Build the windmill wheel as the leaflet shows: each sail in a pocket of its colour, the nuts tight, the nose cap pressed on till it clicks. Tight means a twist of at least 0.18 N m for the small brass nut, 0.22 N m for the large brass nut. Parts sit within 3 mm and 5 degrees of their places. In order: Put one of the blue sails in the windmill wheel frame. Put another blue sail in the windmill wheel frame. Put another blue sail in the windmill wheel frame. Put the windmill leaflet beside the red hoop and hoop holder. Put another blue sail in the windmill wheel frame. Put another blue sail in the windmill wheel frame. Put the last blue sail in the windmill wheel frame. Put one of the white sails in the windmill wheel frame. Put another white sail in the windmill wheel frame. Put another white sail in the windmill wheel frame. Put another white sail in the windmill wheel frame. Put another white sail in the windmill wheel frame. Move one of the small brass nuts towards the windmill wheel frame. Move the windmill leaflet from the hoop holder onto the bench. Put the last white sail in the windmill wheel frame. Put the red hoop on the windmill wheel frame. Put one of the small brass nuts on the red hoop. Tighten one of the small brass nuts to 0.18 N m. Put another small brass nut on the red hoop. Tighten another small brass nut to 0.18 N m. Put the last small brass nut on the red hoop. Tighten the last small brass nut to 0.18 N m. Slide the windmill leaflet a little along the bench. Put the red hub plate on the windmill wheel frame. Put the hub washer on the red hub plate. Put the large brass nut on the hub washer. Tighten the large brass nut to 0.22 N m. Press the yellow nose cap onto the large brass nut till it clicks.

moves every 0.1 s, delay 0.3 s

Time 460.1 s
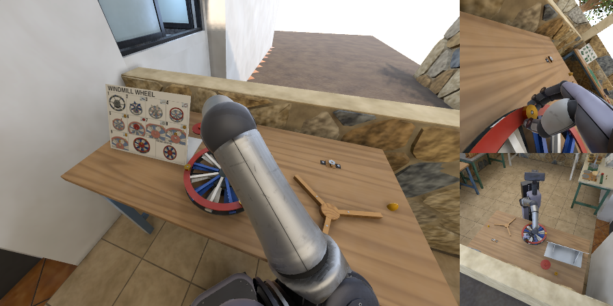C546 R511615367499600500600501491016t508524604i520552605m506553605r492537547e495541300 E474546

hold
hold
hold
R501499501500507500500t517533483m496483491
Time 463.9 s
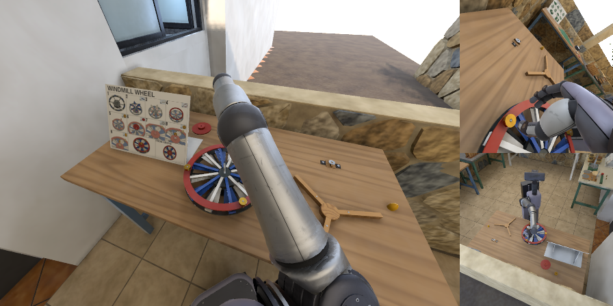C546 R512592368499600501585502447034t514515604i520562605m505563605r492534554e502542305 E474546

R510449504501477503500
R510458504501477504500
R510467504501476504500
R509474504501476504500
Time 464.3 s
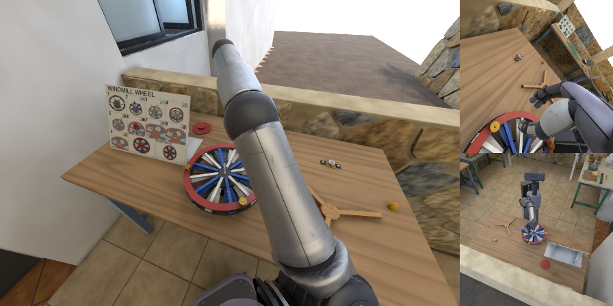C546 R514571369496600502594504465034t513516604i520562605m505563605r492534555e506536302 E474546

R510479504501476503500e513482488
R510482504501476503500
R510485505501476504500
R509487505500476504500
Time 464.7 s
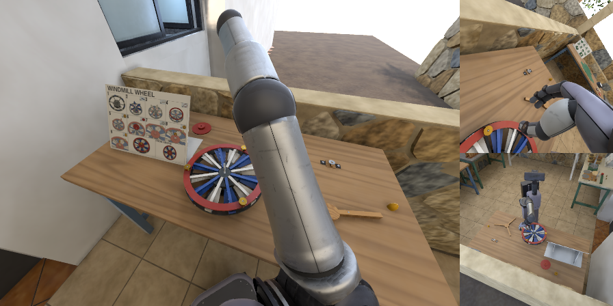C546 R517560371491600501599509492033t513516604i520562605m505563605r492534555e509530298 E474546

R509490505499477504500
R509493505499476504500
R510495505499476503500
R510496505499476503500
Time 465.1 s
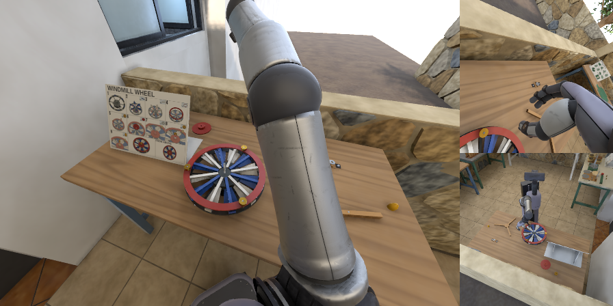C546 R520555373487599498597514519033t513516604i520562605m505563605r492534555e514525295 E474546

R509497505499477503500
R509498505499477504500
R509498505498476504500
R509499505498476503500
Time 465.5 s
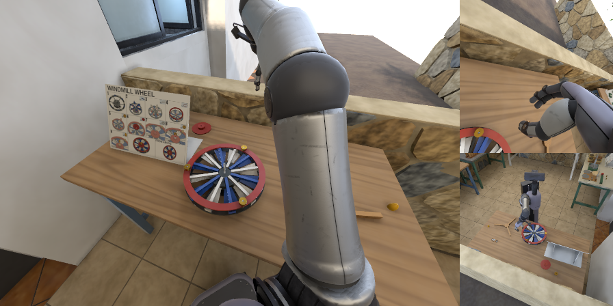C546 R524554375484598492588518544033t513516604i520562605m505563605r492534555e519523293 E474546

R509499505498476503500
R509499505498477502500
R508499504498478502500
R507499504498481502500
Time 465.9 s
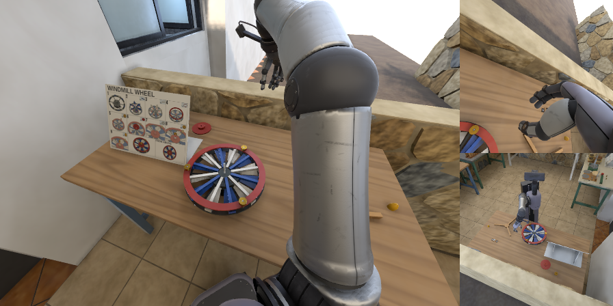C546 R526554376483598486574522563033t513516604i520562605m505563605r492534555e524522293 E474546

R505499502498487501500
hold
hold
hold
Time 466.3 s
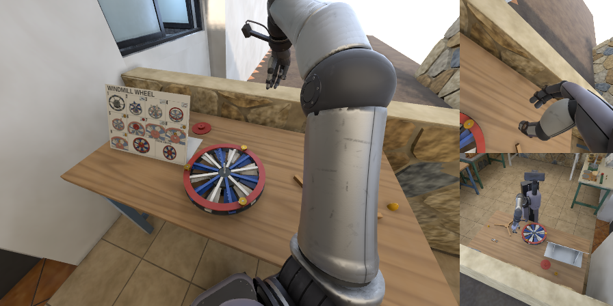C546 R530554378485597479553526580033t513516604i520562605m505563605r492534555e531523295 E474546

R499499499
hold
hold
B502501501
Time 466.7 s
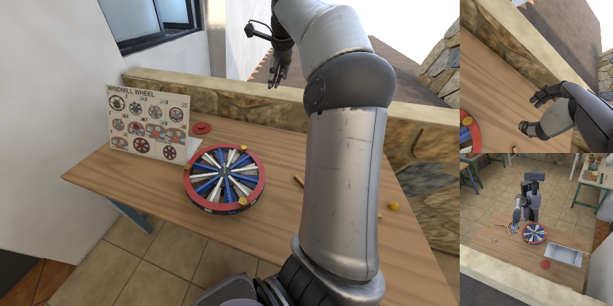C546 R530554378486596477551526582033t513516604i520562605m505563605r492534555e531524296 E474546

B508506504
B517513509
R496500500500500500500 B526520513
B534526518
B541531521
B547536524
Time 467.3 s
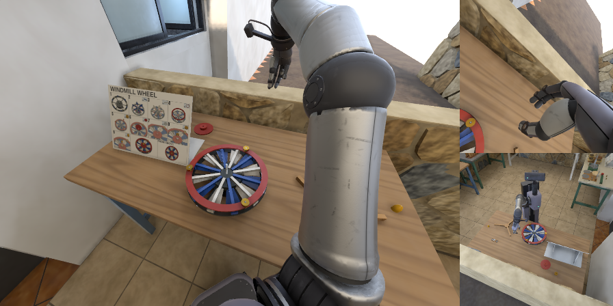C546 R530553378486596478551526582033t513516604i520562605m505563605r492534555e527524297 E474546

B551540527
B554542529
B555543530
B555543529
